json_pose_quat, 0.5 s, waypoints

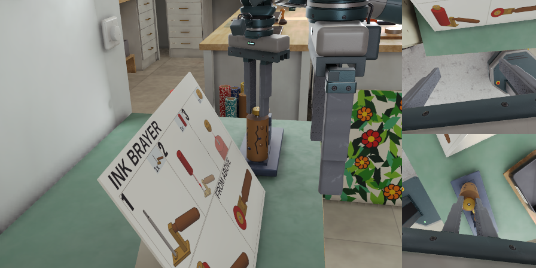R 565 59 148, 0 1 -100, 84 -54 -1, 24. L 463 469 242, 0 0 -100, 0 -100 0, 128. Base. Camera 524 951 481, 17 -90 -40, -98 -17 -4
{"right": {"position": [0.565, 0.059, 0.148], "rotation": [0.004, -0.878, -0.479, 0.000], "gripper": 0.024}, "left": {"position": [0.463, 0.469, 0.242], "rotation": [0.001, 1.000, 0.000, -0.001], "gripper": 0.128}, "base": [0.000, 0.000, 0.000]}

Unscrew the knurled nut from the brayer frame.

{"right": {"rotation": [0.000, -0.999, -0.044, 0.001], "gripper": 0.039}, "left": {"rotation": [0.000, 1.000, 0.000, -0.001]}}
